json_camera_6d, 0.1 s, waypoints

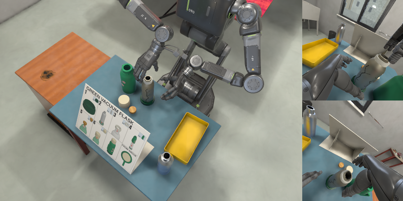R -14 -127 1180, -2 51 86, -75 56 -35, 92, tips 15 -7 124, 21 100 126, 4 100 125, -12 101 122, -28 100 105. L 61 -67 1282, -88 26 41, -1 -86 51, 96, tips 15 12 123, 21 -106 124, 4 -106 125, -12 -96 124, -29 -94 107. Base. Camera 1926, 2 -51 -86
{"right": {"position": [-0.014, -0.127, 1.180], "rotation": [0.662, 0.651, -0.372, -0.749, 0.560, -0.353], "gripper": 0.092, "thumb": [0.015, -0.007, 0.124], "index": [0.021, 0.100, 0.126], "middle": [0.004, 0.100, 0.125], "ring": [-0.012, 0.101, 0.122], "little": [-0.028, 0.100, 0.105]}, "left": {"position": [0.061, -0.067, 1.282], "rotation": [-0.484, -0.444, -0.754, -0.012, -0.858, 0.514], "gripper": 0.096, "thumb": [0.015, 0.012, 0.123], "index": [0.021, -0.106, 0.124], "middle": [0.004, -0.106, 0.125], "ring": [-0.012, -0.096, 0.124], "little": [-0.029, -0.094, 0.107]}, "base": [0.000, 0.000, 0.000]}

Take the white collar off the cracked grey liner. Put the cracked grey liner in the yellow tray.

{"right": {"position": [-0.014, -0.127, 1.180], "rotation": [0.665, 0.647, -0.373, -0.747, 0.562, -0.355], "gripper": 0.087, "thumb": [0.015, -0.002, 0.124], "index": [0.021, 0.097, 0.126], "middle": [0.004, 0.096, 0.125], "ring": [-0.012, 0.097, 0.122], "little": [-0.028, 0.099, 0.105]}, "left": {"position": [0.059, -0.067, 1.282], "rotation": [-0.478, -0.445, -0.757, -0.017, -0.858, 0.514], "gripper": 0.096, "thumb": [0.015, 0.009, 0.123], "index": [0.021, -0.102, 0.125], "middle": [0.004, -0.103, 0.125], "ring": [-0.012, -0.102, 0.122], "little": [-0.028, -0.100, 0.105]}, "base": [0.000, -0.001, 0.001]}
